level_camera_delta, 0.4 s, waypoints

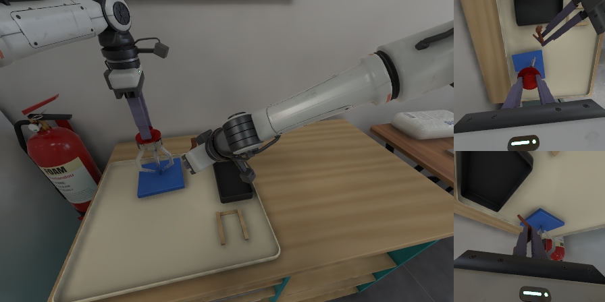R -105 366 399, -52 71 48, -70 -2 -72, 10. L -221 276 432, 1 100 0, 26 0 -97, 35. Base. Camera 472, 0 63 78, 100 0 0

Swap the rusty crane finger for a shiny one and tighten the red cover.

R500500500500500500490 L499501500500610500490 B500500500
